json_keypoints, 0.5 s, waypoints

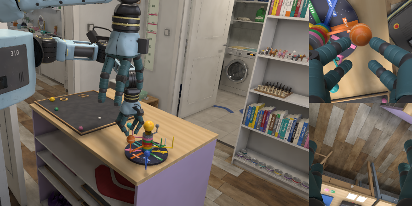R 563 -93 1218, 0 0 -100, 0 100 0, 112, tips 19 -66 131, 19 66 131, -19 66 131, -19 -66 131. L 449 266 922, 0 0 -100, -66 -75 0, 23, tips 19 19 131, 19 -20 131, -19 -20 131, -19 19 131. Base. Camera 782 -605 1400, -25 90 -35, 95 29 9
{"right": {"points": [563.3, -92.7, 1338.1, 562.9, -158.8, 1218.2, 563.0, -27.1, 1218.0], "thumb": [18.6, -65.8, 131.2], "index": [18.6, 65.7, 131.2], "middle": [-18.6, 65.7, 131.2], "ring": [-18.6, -65.7, 131.2]}, "left": {"points": [448.7, 266.0, 1042.4, 434.4, 250.2, 922.4, 462.7, 282.7, 922.5], "thumb": [18.5, 19.3, 131.0], "index": [18.6, -20.1, 131.1], "middle": [-18.6, -19.9, 130.7], "ring": [-18.6, 19.3, 130.9]}, "base": [0.0, 0.0, 0.000]}

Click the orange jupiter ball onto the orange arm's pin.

{"right": {"points": [563.0, -92.6, 1338.2, 562.7, -158.7, 1218.3, 562.8, -27.0, 1218.1]}, "left": {"points": [448.6, 266.0, 1042.3, 439.9, 256.8, 922.3, 456.7, 276.1, 922.3], "thumb": [18.5, 9.8, 131.1], "index": [18.6, -10.9, 131.1], "middle": [-18.6, -12.6, 130.7], "ring": [-18.6, 11.6, 130.9]}, "base": [-0.1, 0.2, 0.000]}
